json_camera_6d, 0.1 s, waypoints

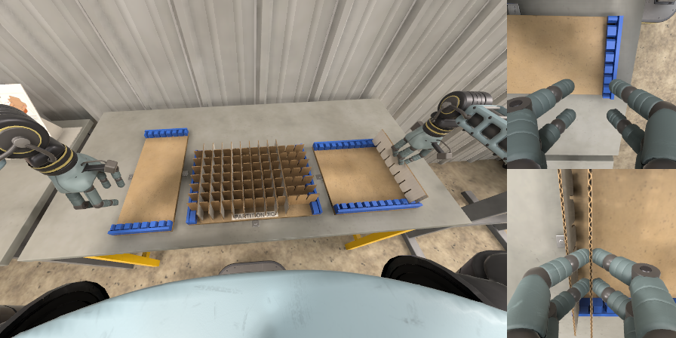R 530 -41 622, 0 54 84, -100 7 -4, 0, tips 18 -7 130, 19 6 130, -19 6 130, -19 -7 130. L -375 62 450, 0 54 84, 9 84 -54, 34, tips 19 25 131, 19 -25 131, -19 -25 131, -19 25 131. Base. Head -4 57. Camera 594, 0 -54 -84
{"right": {"position": [0.530, -0.041, 0.622], "rotation": [0.085, 0.837, -0.541, -0.996, 0.073, -0.043], "gripper": 0.000, "thumb": [0.018, -0.007, 0.130], "index": [0.019, 0.006, 0.130], "middle": [-0.019, 0.006, 0.130], "ring": [-0.019, -0.007, 0.130]}, "left": {"position": [-0.375, 0.062, 0.450], "rotation": [0.996, -0.071, 0.050, 0.087, 0.837, -0.541], "gripper": 0.034, "thumb": [0.019, 0.025, 0.131], "index": [0.019, -0.025, 0.131], "middle": [-0.019, -0.025, 0.131], "ring": [-0.019, 0.025, 0.131]}, "base": [0.000, 0.000, 0.000], "head": [-0.070, 0.997]}

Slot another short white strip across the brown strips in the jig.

{"right": {"position": [0.506, -0.062, 0.586], "rotation": [0.078, 0.839, -0.539, -0.997, 0.065, -0.043], "gripper": 0.000, "thumb": [0.018, 0.003, 0.125], "index": [0.019, -0.011, 0.121], "middle": [-0.019, -0.011, 0.121], "ring": [-0.019, 0.010, 0.121]}, "left": {"position": [-0.375, 0.062, 0.450], "rotation": [0.997, -0.065, 0.045, 0.079, 0.838, -0.539], "gripper": 0.034, "thumb": [0.019, 0.026, 0.131], "index": [0.019, -0.025, 0.131], "middle": [-0.019, -0.026, 0.131], "ring": [-0.019, 0.025, 0.131]}, "base": [0.000, 0.000, 0.000], "head": [-0.085, 0.997]}
